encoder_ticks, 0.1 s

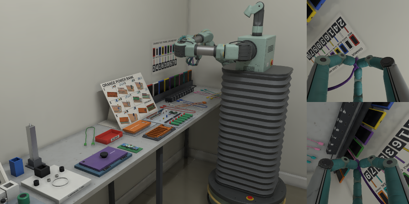R joints 56 30 -37 115 89 -138 99, 593 -206 270, 61 -1 -79, 79 -1 61, 7, tips 0 -9 131, 11 5 133, -12 6 132. L joints 90 18 -75 124 78 -142 39, 576 37 448, 95 0 -30, 4 99 16, 9, tips 0 6 132, 14 -7 132, -14 -7 132. Torso joints 386. Base. Camera -467 1975 679, 52 -80 -29, -84 -54 0
2682,2393,1628,3351,3062,476,3170,7,0,-9,131,11,5,133,-12,6,132,3069,2257,1197,3464,2937,431,2489,9,0,6,132,14,-7,132,-14,-7,132,386,0,0,2048

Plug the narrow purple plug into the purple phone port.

2704,2389,1655,3279,3082,483,3103,7,0,6,118,-13,-8,109,12,-7,110,2991,2246,1220,3427,2969,446,2692,0,0,0,129,-12,3,105,13,3,105,387,0,0,2048
